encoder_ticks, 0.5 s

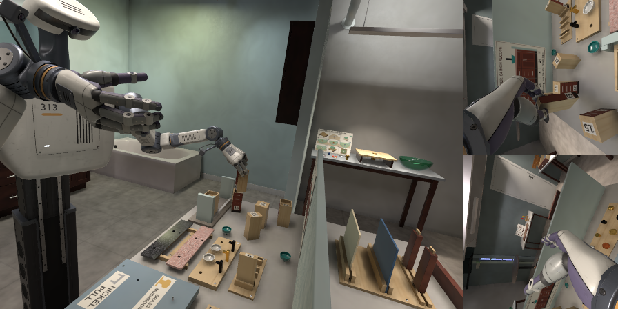R joints 53 18 -27 137 27 -89 146, 498 -18 566, 44 89 12, 83 -35 -43, 96, tips 15 -12 123, 21 106 124, 4 106 125, -13 107 122, -28 104 102. L joints -48 38 66 116 71 -56 -64, 302 644 231, 27 57 -77, -90 43 1, 14, tips 14 -32 124, 23 -61 125, 6 -61 126, -10 -43 56, -22 -42 51. Torso joints 803. Base. Camera 878 -285 579, -55 80 -24, 80 59 11
2654,2248,1737,3611,2360,1034,3704,96,15,-12,123,21,106,124,4,106,125,-13,107,122,-28,104,102,1501,2483,2800,3366,2852,1405,1319,14,14,-32,124,23,-61,125,6,-61,126,-10,-43,56,-22,-42,51,803,0,0,2048

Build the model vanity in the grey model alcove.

2654,2248,1736,3610,2359,1035,3705,96,15,-12,123,21,106,124,4,106,125,-13,107,122,-28,104,102,1487,2448,2937,3176,3180,1188,827,0,15,-51,117,22,-53,122,5,-51,121,-11,-43,55,-22,-42,51,803,0,0,2048
